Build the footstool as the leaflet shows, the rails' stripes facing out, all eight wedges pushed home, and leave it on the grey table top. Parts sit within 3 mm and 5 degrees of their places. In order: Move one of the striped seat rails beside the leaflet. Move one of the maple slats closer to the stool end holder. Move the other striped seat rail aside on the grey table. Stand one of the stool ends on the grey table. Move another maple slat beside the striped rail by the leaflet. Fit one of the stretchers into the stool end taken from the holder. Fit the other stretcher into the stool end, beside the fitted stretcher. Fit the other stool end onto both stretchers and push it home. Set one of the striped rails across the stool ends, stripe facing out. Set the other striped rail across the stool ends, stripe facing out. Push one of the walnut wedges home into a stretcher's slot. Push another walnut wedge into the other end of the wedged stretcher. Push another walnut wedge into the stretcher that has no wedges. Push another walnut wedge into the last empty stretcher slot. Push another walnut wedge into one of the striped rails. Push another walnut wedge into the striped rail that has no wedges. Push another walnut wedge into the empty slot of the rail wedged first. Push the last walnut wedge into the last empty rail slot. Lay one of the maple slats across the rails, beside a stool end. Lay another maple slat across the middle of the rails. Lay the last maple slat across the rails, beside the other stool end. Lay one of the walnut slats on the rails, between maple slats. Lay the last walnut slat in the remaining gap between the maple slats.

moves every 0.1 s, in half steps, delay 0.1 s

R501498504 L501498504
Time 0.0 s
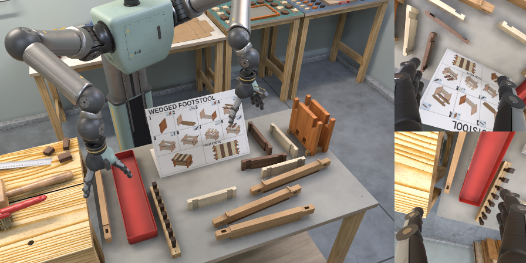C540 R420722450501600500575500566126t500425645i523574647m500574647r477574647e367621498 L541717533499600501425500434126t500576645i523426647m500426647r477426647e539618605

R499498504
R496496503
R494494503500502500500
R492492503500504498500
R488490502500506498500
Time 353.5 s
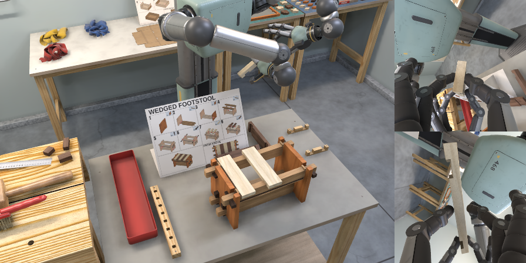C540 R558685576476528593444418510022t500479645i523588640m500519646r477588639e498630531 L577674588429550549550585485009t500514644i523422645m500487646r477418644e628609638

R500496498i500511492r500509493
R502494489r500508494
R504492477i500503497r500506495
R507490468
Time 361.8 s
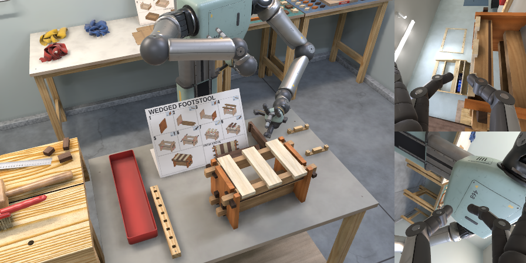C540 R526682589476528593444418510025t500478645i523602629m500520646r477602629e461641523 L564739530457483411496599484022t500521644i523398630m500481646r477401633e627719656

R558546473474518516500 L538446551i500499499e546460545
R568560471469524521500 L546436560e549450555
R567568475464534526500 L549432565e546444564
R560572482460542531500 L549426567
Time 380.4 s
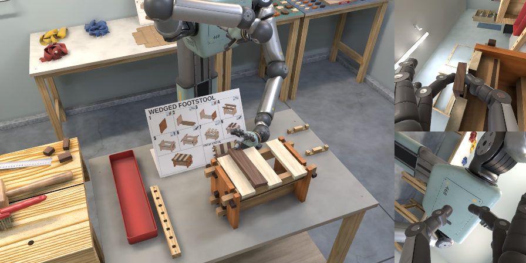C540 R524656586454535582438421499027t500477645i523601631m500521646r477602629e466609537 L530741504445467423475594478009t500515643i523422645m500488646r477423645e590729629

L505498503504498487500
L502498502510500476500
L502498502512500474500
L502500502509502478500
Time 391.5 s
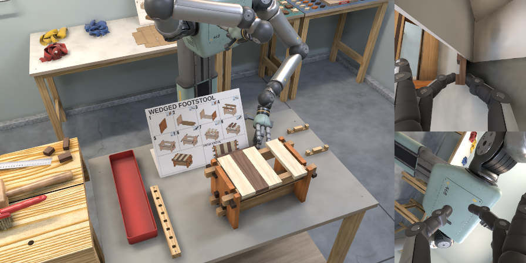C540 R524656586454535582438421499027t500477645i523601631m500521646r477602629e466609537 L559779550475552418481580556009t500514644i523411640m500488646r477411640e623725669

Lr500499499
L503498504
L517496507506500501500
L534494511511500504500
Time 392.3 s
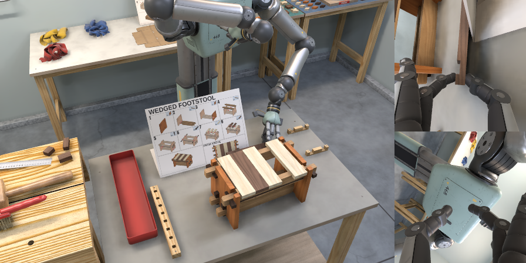C540 R524656586454535582438421499027t500477645i523601631m500521646r477602629e466609537 L572778553473560425477572566009t500514644i523416643m500488646r477415643e630719671

L537488502534496513500
L531490503534496513500
L527492504534494513500
L525492504534492513500
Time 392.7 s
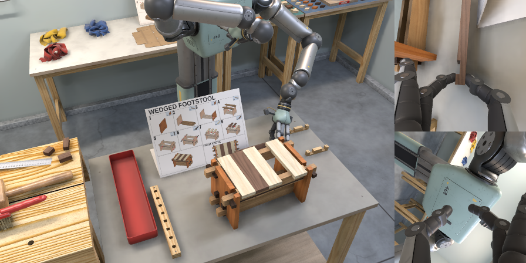C540 R524656586454535582438421499027t500477645i523601631m500521646r477602629e466610537 L580777554468574441469551580009t500514644i523416643m500488646r477415643e636711665

L523494504534490513500
L521494503532490513500
L519496503533490515500
L518498501533490515500
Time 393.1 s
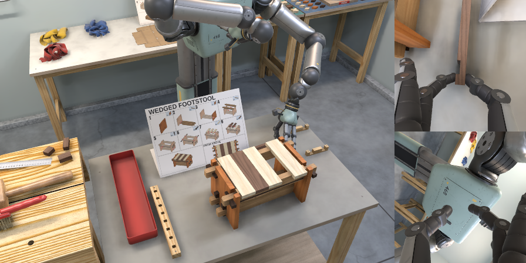C540 R524656586454535582438421499027t500477645i523601631m500521646r477602629e466610537 L585776555464583458459526587009t500514644i523416643m500488646r477415643e637707655

L518500499533492515500
L516500499531494515500
L508500501518496509500
L502500502507500503500
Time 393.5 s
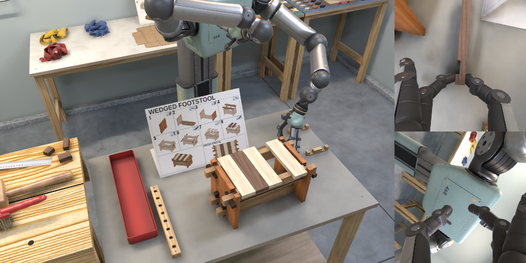C540 R524656586454535582438421499027t500477645i523601631m500521646r477602629e466610537 L589776555457587475452501588009t500514644i523416643m500488646r477415643e635704644

hold
hold
Lt500478489i500496498m500535479r500497498
L500500502t500492497i500499499m500513495r500499499
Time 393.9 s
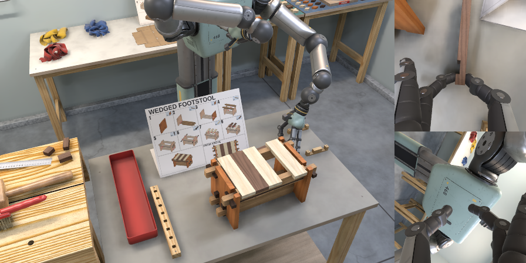C540 R524656586454535582438421499027t500477645i523601631m500521646r477602629e466610537 L589776555456587476452500588009t500514644i523416643m500488646r477415643e635703643

Lt500501500i500501500m500500501r500499500
Lm500499500
Lt500501500i500500501r500498499
L498502502498500502500i500498499m500500499
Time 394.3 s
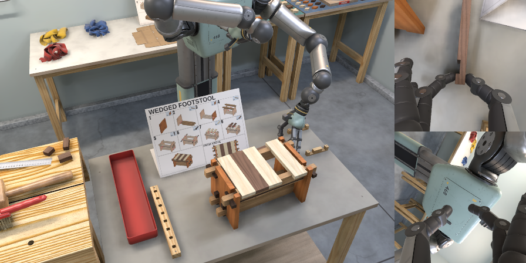C540 R524656586454535582438421499027t500477645i523601631m500521646r477602629e466610537 L589776555456587476452500588014t500516644i523416643m500485647r477416643e635703643

L500504502492498511500t500503500i500496498m500497499r500497498
L503508504481496521500t500506500i500492495m500494499r500492495
L503512506476494526500t500507500i500489492m500494500r500493496e505522556
L503512508476494526500t500505500i500488491m500497500r500489492e502522552
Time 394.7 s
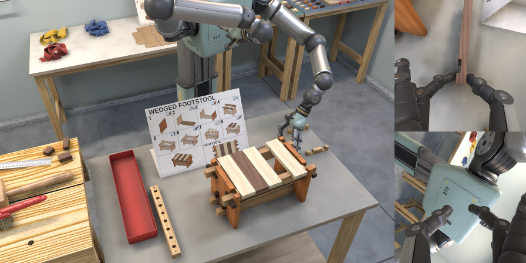C540 R524656586454535582438421499027t500477645i523601631m500521646r477602629e466610537 L589778555448579468450502587021t500520644i523410639m500482646r477412641e636706648

L503514508476494526500t500501501r500493495
L503514506477496524500i500494495r500492494
L503508504484496515500i500497497r500493494
L500502502i500498498
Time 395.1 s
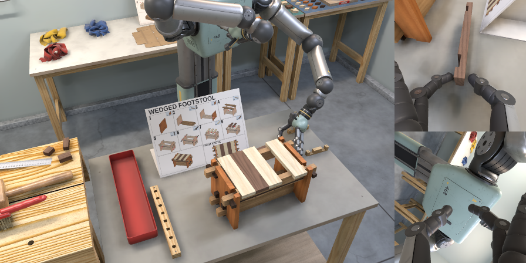C540 R524656586454535582438421499027t500477645i523601631m500521646r477602629e466610537 L590780556436563455447507584025t500522645i523400631m500480646r477402634e635711659

Li500497497r500496496
hold
Lt500498500i500497497
L496496501500500502500t500494500m500504501
hold
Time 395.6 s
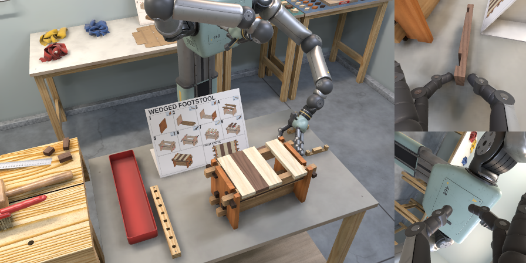C540 R524656586454535582438421499027t500477645i523601631m500521646r477602629e466609537 L590780556436561453446507584025t500522645i523401632m500480646r477401633e635712661

L496498501t500494500m500504500
L498498500t500494500m500506500
Lt500494500m500506500
Lt500499499m500502499
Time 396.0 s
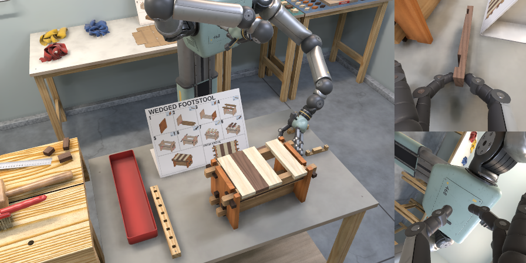C540 R524656586454535582438421499027t500477645i523601631m500521646r477602629e466609537 L589780555436561453446507584014t500516645i523401633m500484647r477401633e635712660

Lt500488494i500498498m500519491r500498498
Lt500477487i500501500m500535479r500501500
Lt500469482i500504503m500543470r500504503
Lt500471482i500505503r500505503
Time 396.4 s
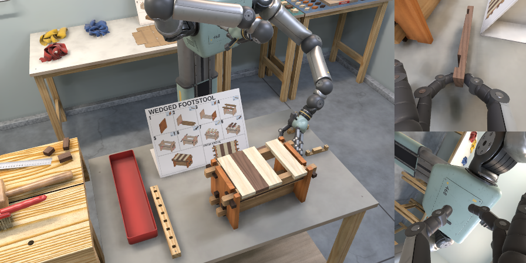C540 R524656586454535582438421499027t500477645i523601631m500521646r477602629e466609537 L589780555436561454446507584010t500513644i523404635m500486646r477404635e635712660

Lt500471483i500503502r500503502
Li500502501r500501501
Lr500499500
hold
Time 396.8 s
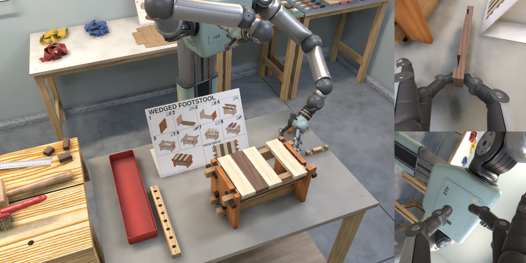C540 R524656586454535582438421499027t500477645i523601631m500521646r477602629e466609537 L589780555436561453446507584009t500512644i523414642m500486646r477411640e635712660

L496492501499500496500
L490466500499502480500i500496498m500543470r500502501
L480438499498502460500
L470422501487506445500r500503502
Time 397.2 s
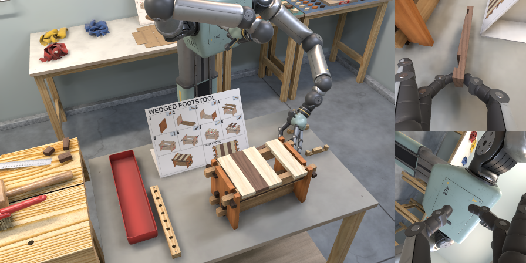C540 R524656586454535582438421499027t500477645i523601631m500521646r477602629e466610537 L588775555442567454447513584009t500512644i523414642m500486646r477412640e636711661

L464420504478512439500r500503502
L460430504472518438500
L462440502466522441500i500501500r500501500
L462450502465526445500
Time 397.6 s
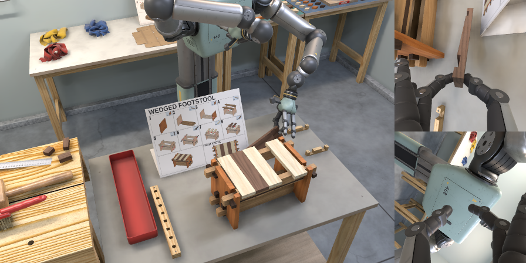C540 R524656586454535582438421499027t500477645i523601631m500521646r477602629e466609537 L580759555473577443474552582009t500512644i523412640m500486646r477415643e640705660

L464454504465530447500i500502501r500501500e502496498
L470448505470530454500i500505503r500503501
L476438504474528464500t500472484r500504502
L481418497474538466500r500504502
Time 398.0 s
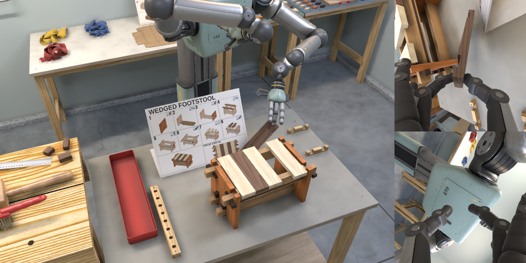C540 R524656586454535582438421499027t500477645i523601631m500521646r477602629e466609537 L575749555484571431509571570009t500512644i523415642m500486646r477418643e640704660

L485404492476548461500r500504502
L486404490475552459500
L484416488475552459500
L484424486473550460500e515460490
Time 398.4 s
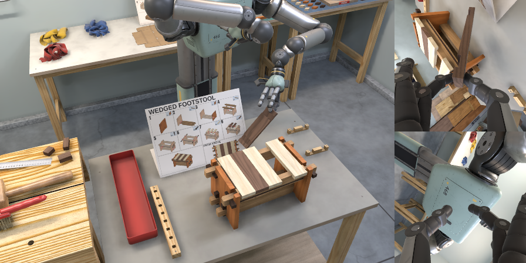C540 R524656586454535582438421499027t500477645i523601631m500521646r477602629e466609537 L571730553477562425551573545009t500512644i523418644m500486646r477421645e644697658

L484430486471550458500e513464492
L482436487469548458500e510474496
L479436485467546457500
L479438485465542455500
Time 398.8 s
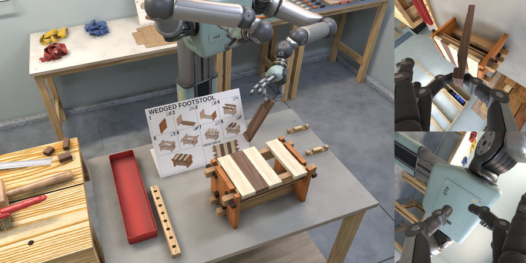C540 R524656586454535582438421499027t500477645i523601631m500521646r477602629e466609537 L567713549466553422584554499009t500512644i523418644m500486646r477422645e647688655

L479440483464540453500
L477444481464538453500
L476444477462536451500
L474448478460532450500
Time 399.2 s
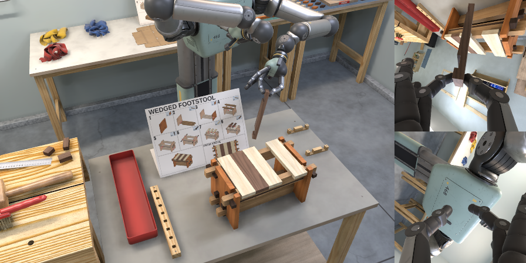C540 R524656586454535582438421499027t500477645i523601631m500521646r477602629e466609537 L563702545460545420592521467009t500512644i523418644m500486646r477422645e647685652

L472450474459530448500
L467460469459526448500e490488463
L464470463459524446500e488492459
L465496461461520443500e480514461
